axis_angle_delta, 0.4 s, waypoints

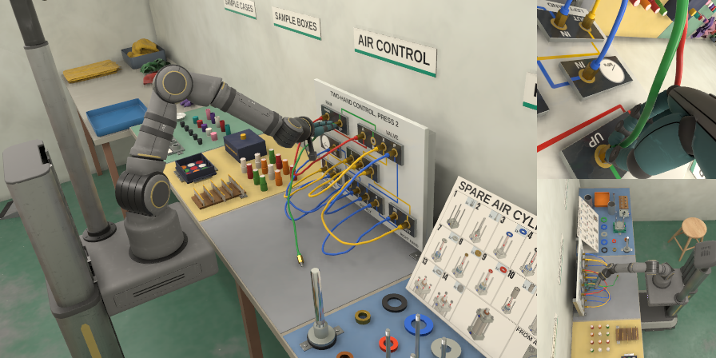R 630 74 274, 100 -3 -9, 0 94 -35, 1, tips 14 30 104, 19 43 104, 3 44 101. Base. Camera -88 -1128 881, 34 81 -48, 89 -44 -12

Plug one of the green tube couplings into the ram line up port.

position: 0.1 -0.2 -0.1; rotation: 0.08 0.44 -0.90 0.4; gripper: 0.0; thumb: 0.1 1.0 -0.4; index: -0.2 -0.1 -0.2; middle: 0.0 0.3 0.2
